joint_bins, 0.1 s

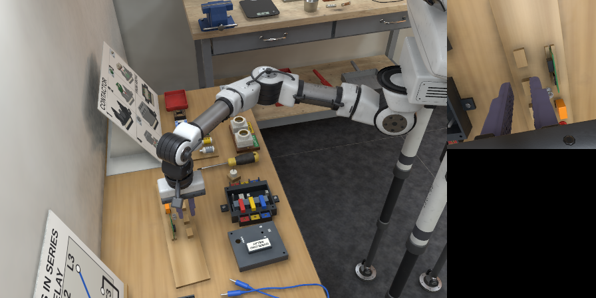R joints 7 99 -90 73 -81 93 -48, 770 310 85, -1 0 -100, 91 42 -1, 21. Torso joints 589. Base. Camera 498 966 926, 17 -72 -67, -98 -18 -6

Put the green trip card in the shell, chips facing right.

121 126 127 115 127 128 120 55 128 128 128 128
